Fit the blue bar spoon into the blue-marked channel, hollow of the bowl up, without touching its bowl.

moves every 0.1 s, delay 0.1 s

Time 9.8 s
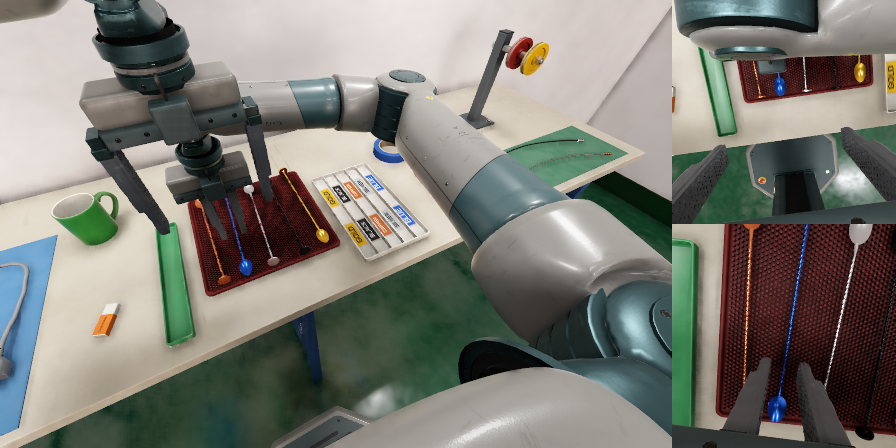C549 R443616351500600499591500541030e525555368 L457569321500600500590500545128e380512289

R497517509
R499513504
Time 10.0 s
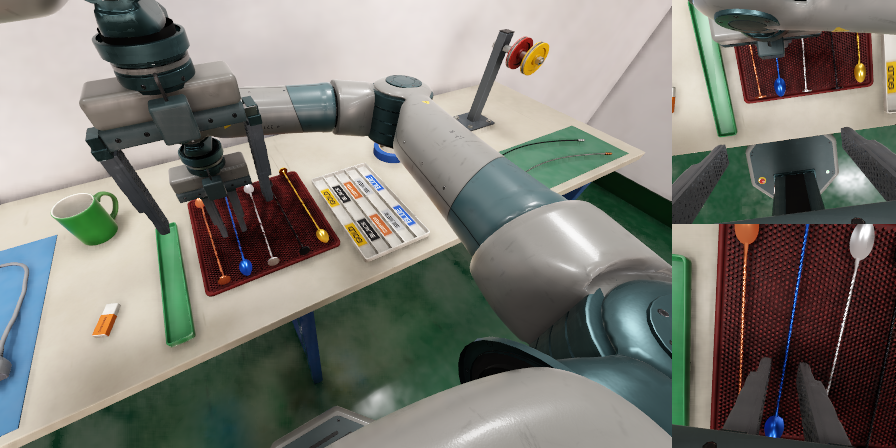C549 R441619355500600499591500541030e525557367 L457569321500600500590500545128e380512288

R500508501
R500506500
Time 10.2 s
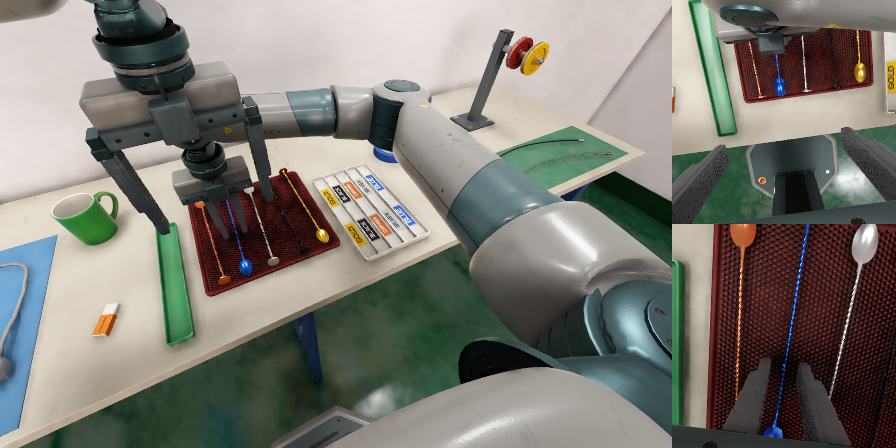C549 R441622356500600499591500541030e525558367 L457569321500600500590500545128e380512288

hold
hold
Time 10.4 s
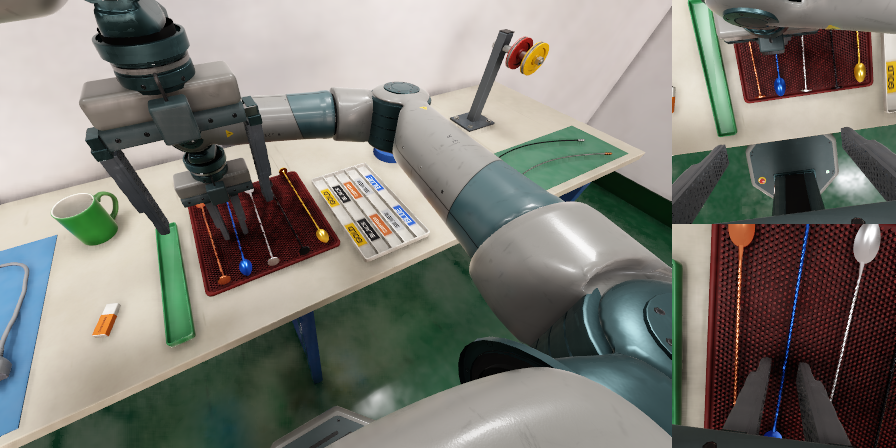C549 R441623356500600500591500541030e525559367 L457569321500600500590500544128e380512289

hold
R501499499500501500470
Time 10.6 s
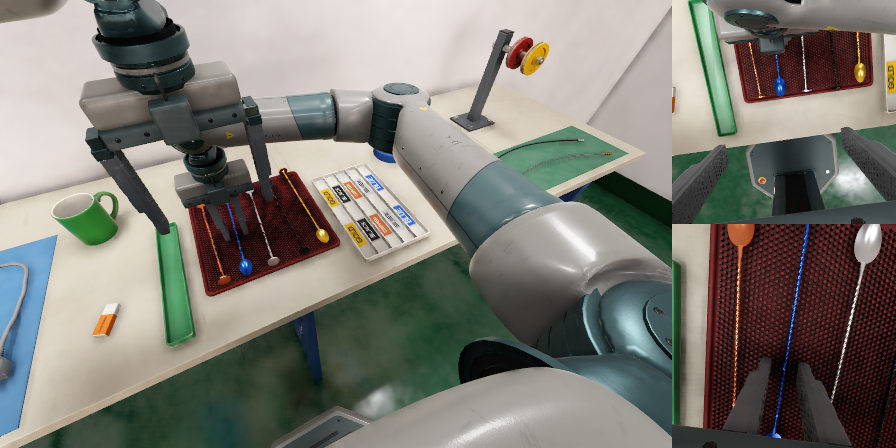C549 R441624356500600500591500541030e525559367 L457569321500600500590500544128e380512289

hold
hold
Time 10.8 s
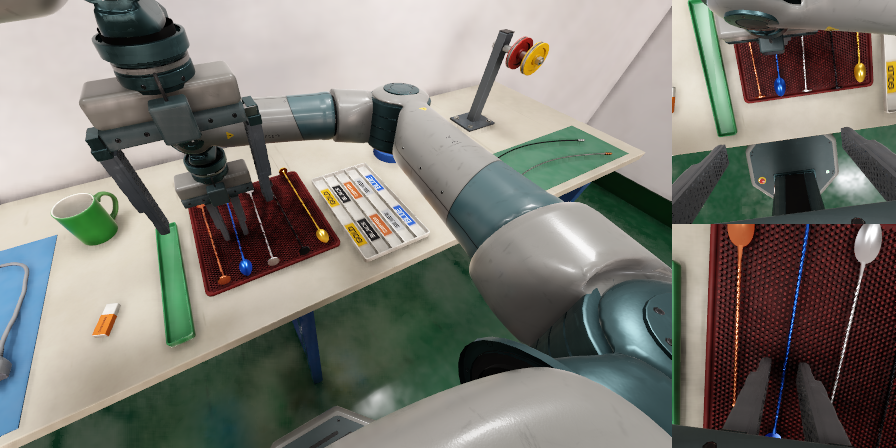C549 R441624356500600500591500541025e525559367 L457569321500600500590500544128e380512289

hold
R500497499
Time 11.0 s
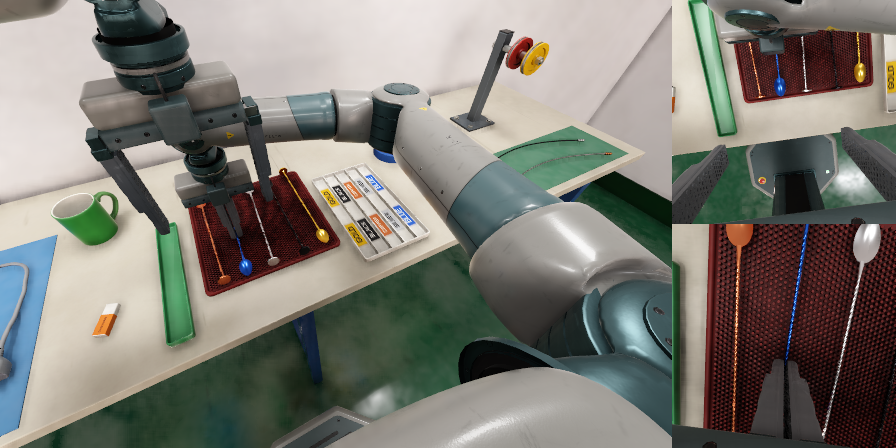C549 R441624356500600500591500541002e525559367 L457569321500600500590500545128e380512289

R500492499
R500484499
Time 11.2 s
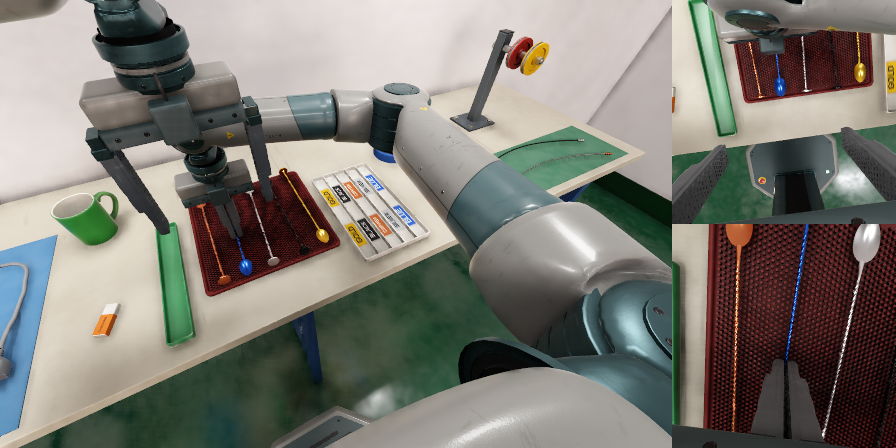C549 R441624356500600500591500541002e525559367 L457569321500600500590500545128e380512289

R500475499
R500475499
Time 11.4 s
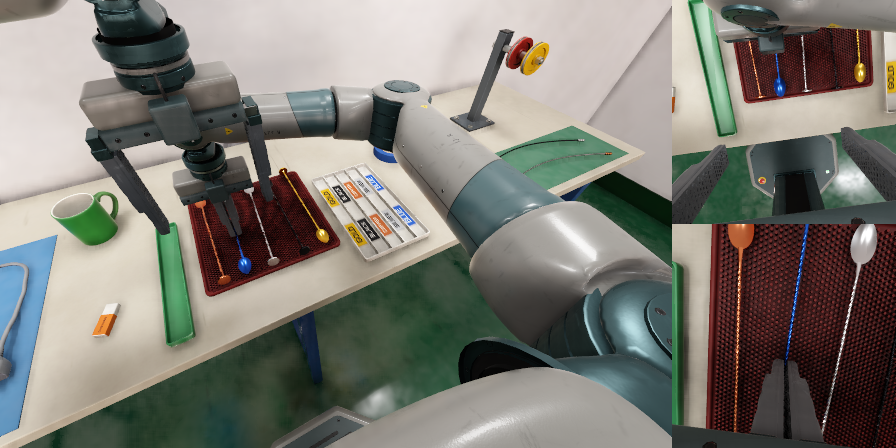C549 R441621356500600500591500541002e525558367 L457569321500600500590500545128e380512288

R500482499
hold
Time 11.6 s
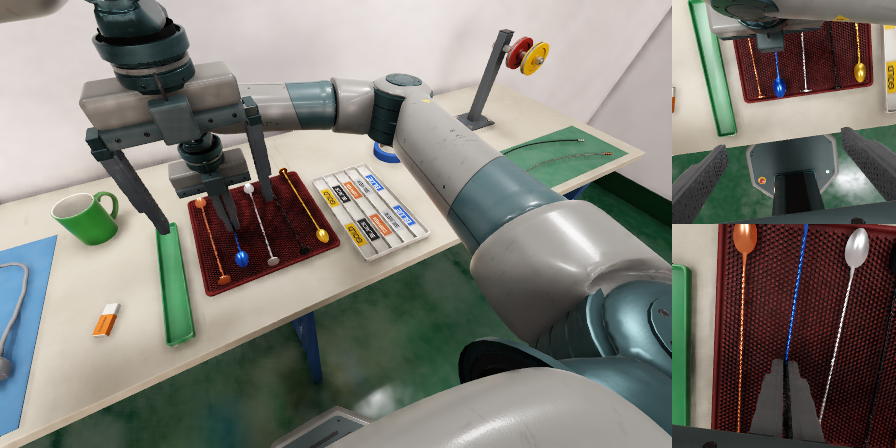C549 R441617356500600500591500541004e524556367 L457569321500600500590500545128e380512289

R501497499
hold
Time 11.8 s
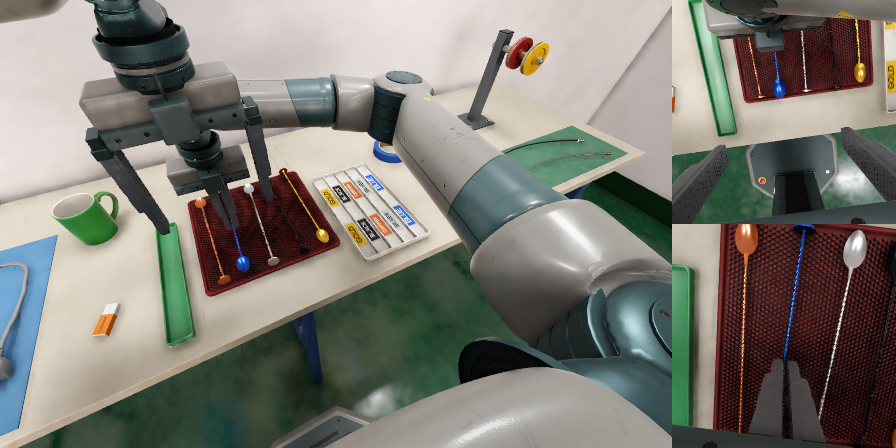C549 R441616356500600500591500541000e524555368 L457569321500600500590500544128e380512289

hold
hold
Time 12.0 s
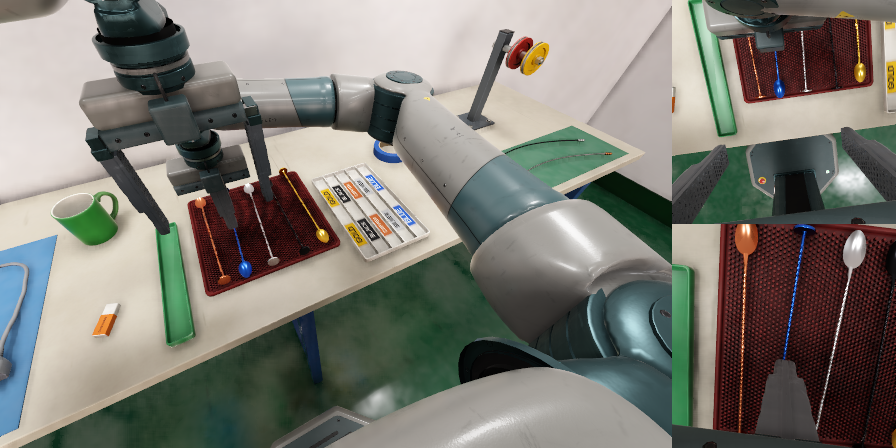C549 R441616356500600500591500541000e524555367 L457569321500600500590500544128e380512288

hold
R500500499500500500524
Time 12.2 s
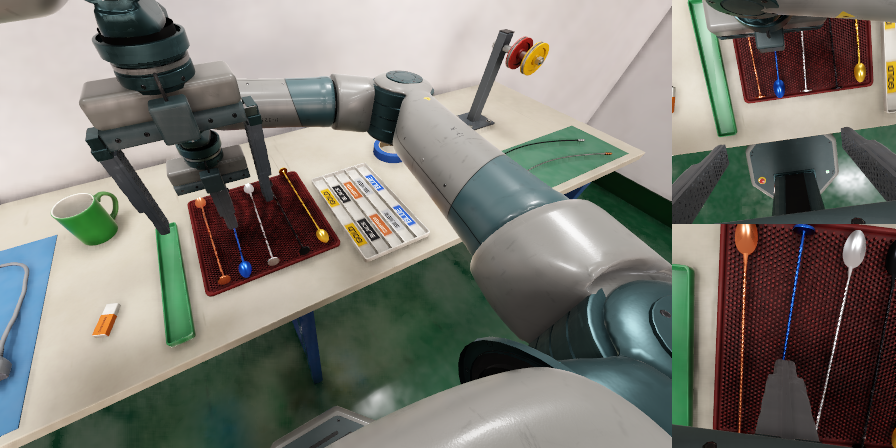C549 R441616356500600500591500541000e524555368 L457569321500600500590500545128e380512289

R501503498
R501507496
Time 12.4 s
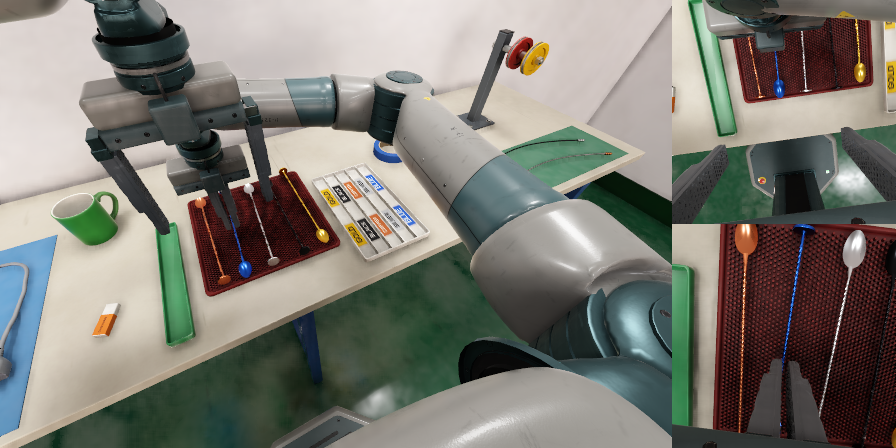C549 R441616356500600500591500541021e524555368 L457569321500600500590500545128e380512289

R501512495501500500500
R501514496
